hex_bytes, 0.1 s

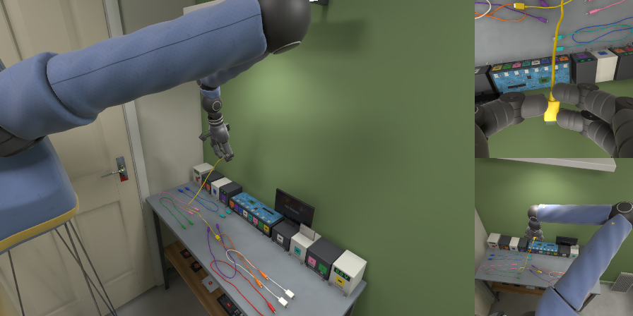R -53 427 956, 15 95 27, -52 -15 84, 6, tips 0 -18 160, 15 7 163, -15 14 161. Base. Camera 814, 1 41 91, 100 -1 0

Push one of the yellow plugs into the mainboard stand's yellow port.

8177368E67D08357D4FFF800800800800800800800800800800800800
